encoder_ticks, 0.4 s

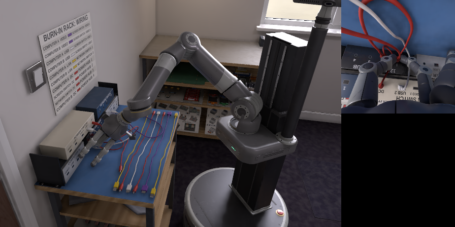R joints 56 52 75 111 -128 74 -18, 728 -124 35, 60 -39 -70, 48 87 -7, 4, tips 0 -15 174, 30 122 159, 0 13 177, -30 126 155. Torso joints 534. Base. Camera 811 856 756, -34 -78 -52, -92 38 3
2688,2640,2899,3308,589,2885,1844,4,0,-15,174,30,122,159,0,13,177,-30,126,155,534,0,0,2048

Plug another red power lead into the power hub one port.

2691,2638,2901,3314,589,2883,1846,0,0,20,154,30,122,159,0,-37,142,-30,126,156,534,0,0,2048
